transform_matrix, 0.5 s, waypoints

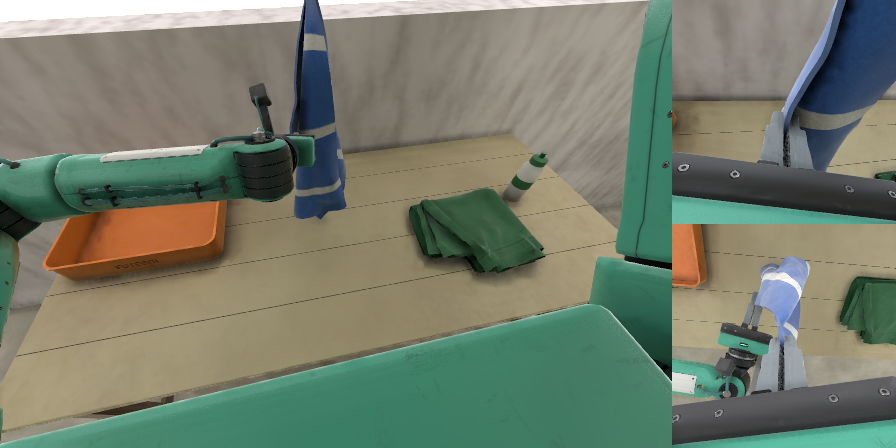R 621 -83 580, 0 0 -100, 24 -97 0, 3. L 611 -25 346, 90 -23 -38, -25 -97 0, 3. Base. Head -12 52. Camera 130 -16 661, 60 -13 -79, -21 -98 0
right matrix: 0.970 0.244 -0.003 0.621 0.244 -0.970 -0.003 -0.083 -0.004 0.002 -1.000 0.580; gripper: 0.003
left matrix: 0.365 -0.246 0.898 0.611 -0.096 -0.969 -0.227 -0.025 0.926 -0.004 -0.378 0.346; gripper: 0.003
base: 0.000 0.000 0.000
head: -0.209 0.906

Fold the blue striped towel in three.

right matrix: 0.970 0.241 -0.003 0.621 0.241 -0.970 -0.004 -0.083 -0.004 0.003 -1.000 0.580; gripper: 0.001
left matrix: 0.361 -0.249 0.899 0.611 -0.098 -0.968 -0.229 -0.026 0.928 -0.005 -0.374 0.346; gripper: 0.001
base: 0.000 0.001 0.000
